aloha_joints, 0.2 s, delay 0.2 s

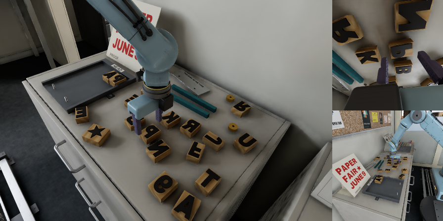R joints -5 44 -22 102 11 45 49, 573 -94 47, -1 -1 -100, -100 1 1, 61. Torso joints 410. Base. Camera 305 -387 434, 53 52 -67, 71 -70 2
[-0.081, 0.765, -0.378, 1.778, 0.200, 0.790, 0.857, 0.84, 0.410, 0.000, 0.000, 0.000]

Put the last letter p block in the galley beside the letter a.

[-0.072, 0.774, -0.383, 1.774, 0.212, 0.788, 0.870, 0.84, 0.410, 0.000, 0.000, 0.000]
